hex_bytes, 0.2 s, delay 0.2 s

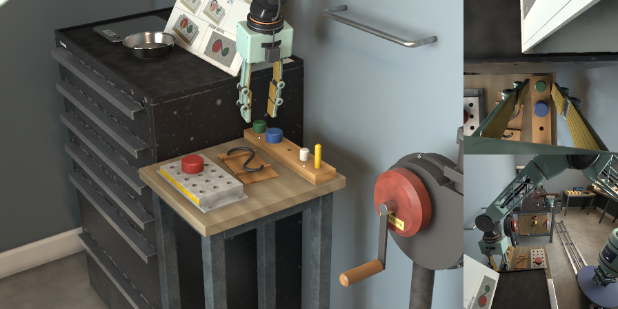R 46 801 1836, -7 98 16, 92 0 38, 60. Camera 858, -1 45 89, 100 3 0

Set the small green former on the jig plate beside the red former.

7E6800870800800800A91
